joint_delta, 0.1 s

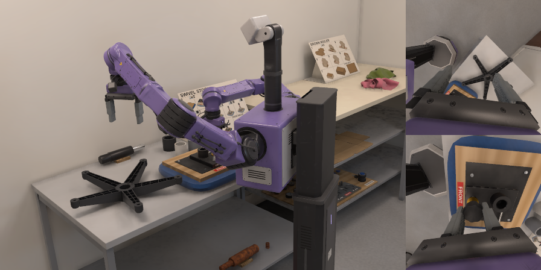R joints 102 56 86 127 63 110 -51, 394 -165 865, 1 0 -100, 100 -9 1, 41. L joints 160 52 49 87 4 -145 4, 440 345 1134, 0 0 -100, 98 17 0, 94. Torso joints 612. Base. Camera -543 1492 1600, 48 -81 -34, -87 -49 -6

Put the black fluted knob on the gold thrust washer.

R497498500499500496503490 L500500500500500500500500 B500500500
